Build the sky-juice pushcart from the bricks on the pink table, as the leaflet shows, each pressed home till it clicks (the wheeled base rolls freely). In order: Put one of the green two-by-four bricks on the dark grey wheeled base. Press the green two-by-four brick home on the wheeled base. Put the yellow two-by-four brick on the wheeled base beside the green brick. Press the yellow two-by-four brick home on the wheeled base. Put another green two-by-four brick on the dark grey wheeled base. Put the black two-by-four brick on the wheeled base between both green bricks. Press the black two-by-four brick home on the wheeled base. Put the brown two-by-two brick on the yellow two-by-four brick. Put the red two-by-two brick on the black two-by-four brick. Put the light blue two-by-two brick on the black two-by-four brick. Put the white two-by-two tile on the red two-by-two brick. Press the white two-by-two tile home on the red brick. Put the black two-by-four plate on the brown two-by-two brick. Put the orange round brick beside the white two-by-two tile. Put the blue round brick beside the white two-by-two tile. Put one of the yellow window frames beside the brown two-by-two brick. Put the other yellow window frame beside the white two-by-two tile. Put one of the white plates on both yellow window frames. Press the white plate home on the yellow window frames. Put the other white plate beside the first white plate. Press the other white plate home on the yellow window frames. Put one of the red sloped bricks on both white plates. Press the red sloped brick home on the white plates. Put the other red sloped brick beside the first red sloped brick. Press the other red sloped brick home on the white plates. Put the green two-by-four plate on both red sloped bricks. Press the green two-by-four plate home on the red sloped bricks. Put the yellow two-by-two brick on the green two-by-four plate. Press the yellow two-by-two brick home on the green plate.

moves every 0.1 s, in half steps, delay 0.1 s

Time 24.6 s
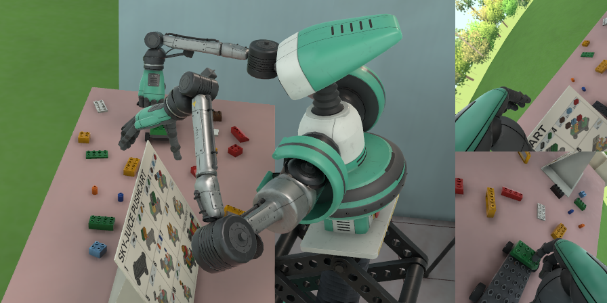C534 R469795725498598522504522403053t515501624i514594624m506544574r490540566l479539559e545741720 L475735587501600500593499463096t515512623i521394624m504394625r488393622l472396602e515731508

R500480500
R501486499i500498500
Ri499496500
hold
hold
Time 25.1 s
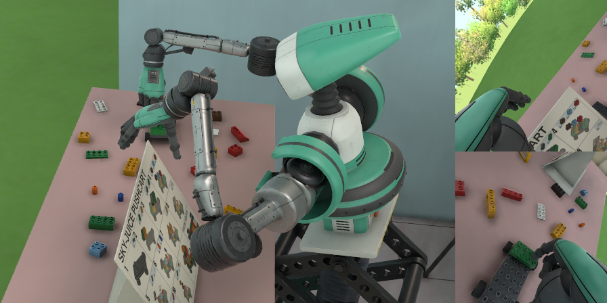C534 R469792725499597525504525403053t515501624i515595625m506544574r490540566l479539559e545740720 L475734587501600500593499463096t515512623i521394624m504394625r488393622l472396602e515730508

hold
R501492499t500498500i500501500
R501484499t500495500i500505500
R500482497
R498486491499502501500
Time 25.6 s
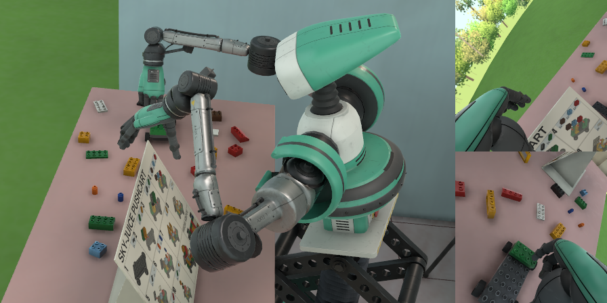C534 R469790725499597526504526403058t515497624i515597625m506544574r490540566l479539559e545739721 L475734588501600500593499463096t515512623i521394624m504394625r488393622l472396602e515730508

R492486470494504500500
R486486443492506500500
R478492417489508499500
R476502403486510499500e488508487
R475508395484512501500e487510485
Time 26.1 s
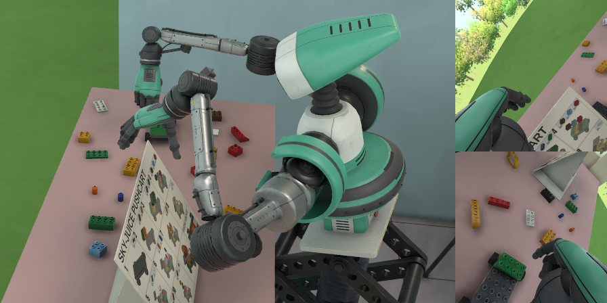C534 R466788713500598520499520402060t515496624i515598625m506544574r490540566l479539559e543739718 L475735588501600500593499463096t515512623i521394624m504394625r488393622l472396602e515730508

R474510394484512501500e487512482
R474512394484512501500e484516479
R475518395484510501500e484522477
R476524403486510502500e485524478
R479528414486510502500e487522480
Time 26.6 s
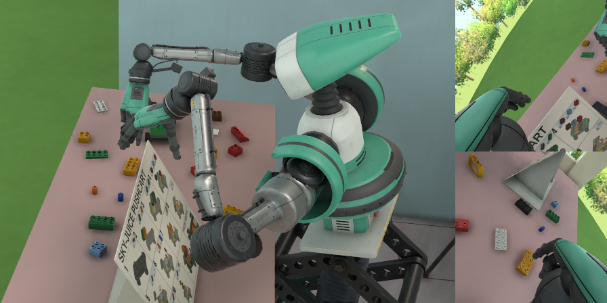C534 R460791688501600508490508401060t515496624i515598625m506544574r490540566l479539559e540742714 L475735588501600500593499463096t515512623i521394624m504394625r488393622l472396602e515731508

R485530438489508502500
R492528464
R496524484
R499520493499500501500
R499514499
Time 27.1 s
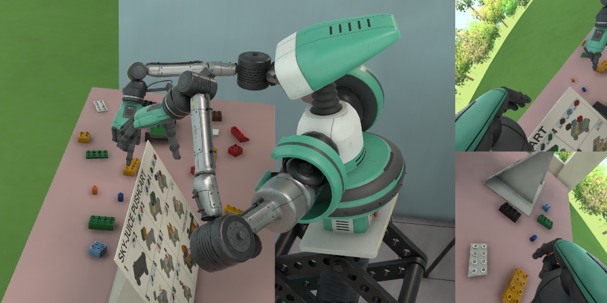C534 R456798674500600501485501401060t515496624i515598625m506544574r490540566l479539559e538747710 L475735588501600500593499463096t515512623i521394624m504394625r488393622l472396602e515731508

R500510500
hold
hold
hold
R501514504500502500500t500507500i500494500
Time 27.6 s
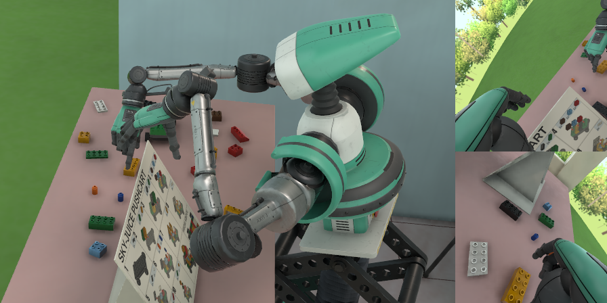C534 R456800674500600500485500401060t515496624i515598625m506544574r490540566l479539559e538748710 L475735588501600500593499463096t515512623i521394624m504394625r488393622l472396602e515731508

R500528508500504500500
R500538508t500506500i500495500
R500534506t500506500i500494500
R500528503500502500500t500506500i500494500
R500520500t500506500i500494500
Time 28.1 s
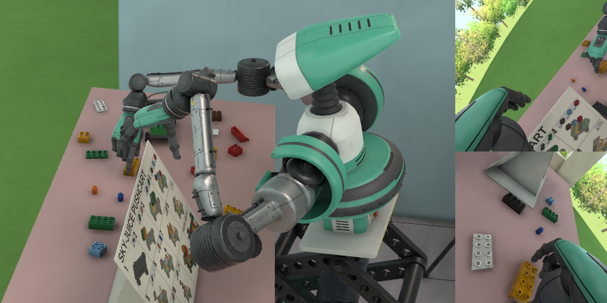C534 R456807675500600500483500401047t515505624i515589625m506544574r490540566l479539559e538751710 L475735588501600500593499463096t515512623i521394624m504394625r488393622l472396602e515731508

Rt500505500i500494500
R500504500t500505500i500494500
Rt500501500i500498500
Rt501507500i501494500m500500499r500500499l500500499
Rt501512500i501488500m500500497r500500497l500500497
Rt501516499i501485499
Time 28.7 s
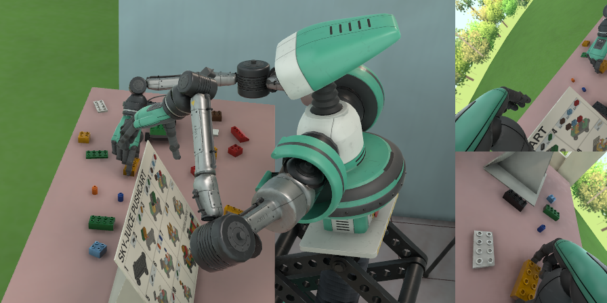C534 R456809675500600500483500402040t515509624i515584625m506544573r490540565l479539559e538753709 L475735588501600500593499463096t515512623i521394624m504394625r488393622l472396602e515731508

Rm500500497r500500497l501500497
R500494500i501485499m500500497r500500497l501501497
R501482501m500500497
R503468503500502500500m500500497r500500497l500500498
R504458507500508500500m500500497r500500497l500500498
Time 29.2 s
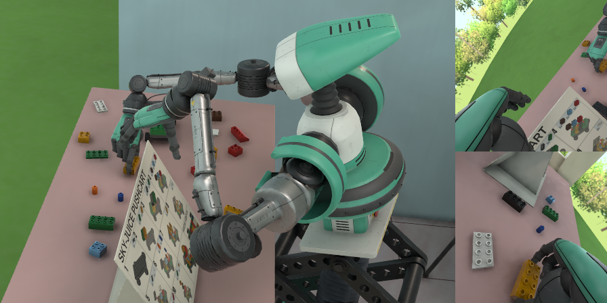C534 R456807676500600500482500402038t515510624i515584625m506544568r491540561l479540554e538752710 L475735588501600500593499463096t515512623i521394624m504394625r488393622l472396602e515731508

R506454519500516500500e518476532
R511454533500526500500m500500497r499501498l500501498e532474547
R516462542499534499500
R518472546499540499500
R518480546499540499500m500501498r500501499l500501499
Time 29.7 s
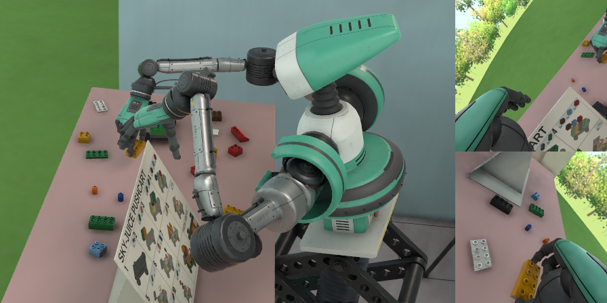C534 R458797682500600500463500407038t515510624i515584625m506544564r490541557l479541552e544747719 L475735588501600500593499463096t515512623i521394624m504394625r488393622l472396602e515730508

R518482546500540500500
R519484548500540500500
R518484549500540500500r500502499
R518486549500540500500e547482533
R518486549500538500500e547480531
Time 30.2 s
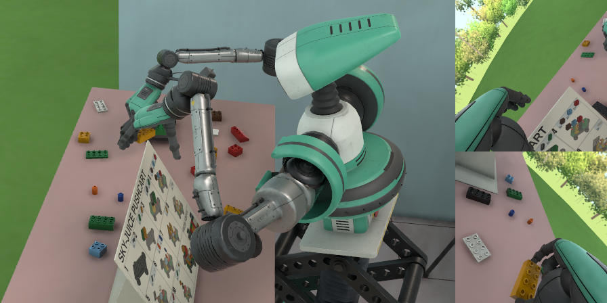C534 R463792694500600500433500426039t515510624i515584625m506545562r490542556l478541551e557745730 L475735588501600500593499463096t515512623i521394624m504394625r488393622l472396602e515730507

R518488549500538500500e545482526
R518488549500540500500
R518488549500540500500
R518490549500540500500
R516490547500540500500
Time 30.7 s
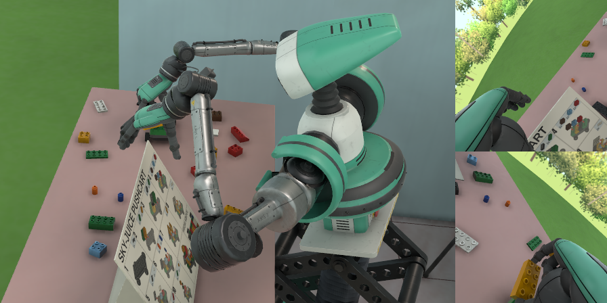C534 R467789708500600499410500456039t515510624i515584625m506545562r490543556l478541551e570740737 L475735588501600500593499463096t515512623i521394624m504394625r488393622l472396602e515730507

R518492546501540499500
R518494546501540499500
R516496547500540500500
R515504540500534500500
R511512530500526500500e515494505
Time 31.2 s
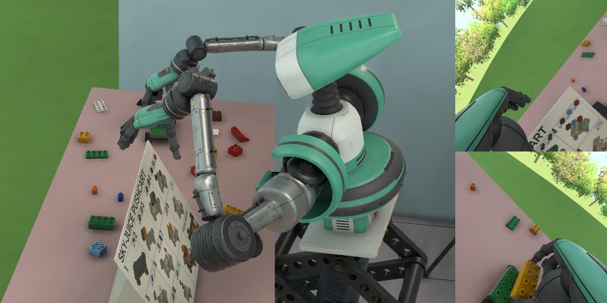C534 R471788719500600499401500486039t515510624i515584625m506545562r490543556l478541551e577739740 L475735588501600500593499463096t515512623i521394624m504394625r488393622l472396602e515730507

R508518520500516500500
R504518510500510500500
R501516504
R501512501
hold
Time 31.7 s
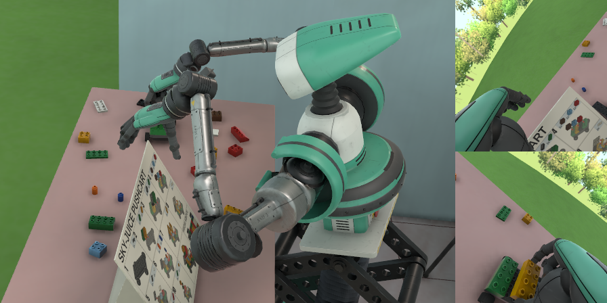C534 R473792722500600499400500497039t515510624i515584625m506545562r490543556l478541551e579739741 L475735588501600500593499463096t515512623i521394624m504394625r488393622l472396602e515730507

hold
R500500500
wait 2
R500506497
R500516497
R500528497
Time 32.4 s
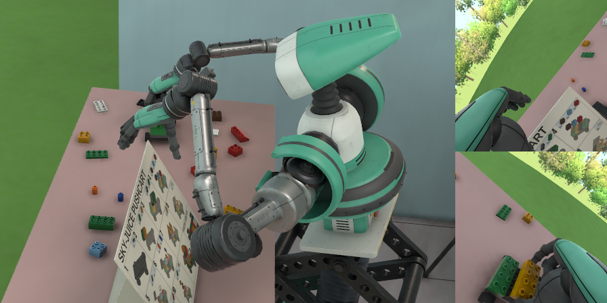C534 R473794722500600499400500497039t515510624i515584625m506545562r490543556l478541551e579739741 L475735588501600500593499463096t515512623i521394624m504394625r488393622l472396602e515730507

R501532499
R500524497
R500514497
R500508497
R501506499
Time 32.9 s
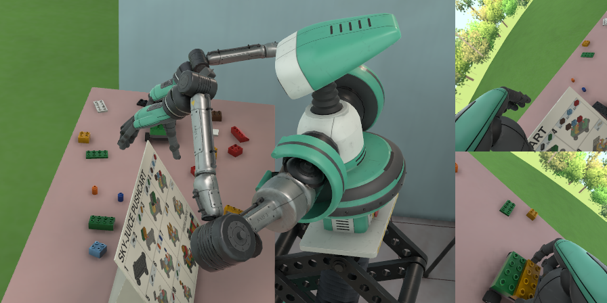C534 R473800722500600499400500497039t515510624i515584625m506545562r490543556l478541551e579741740 L475735588501600500593499463096t515512623i521394624m504394625r488393622l472396602e515730507

hold
hold
Rt500511499i501488499
R500500500t500504500i500496500
Rt500499500i500501500
Rt500499500i500501500
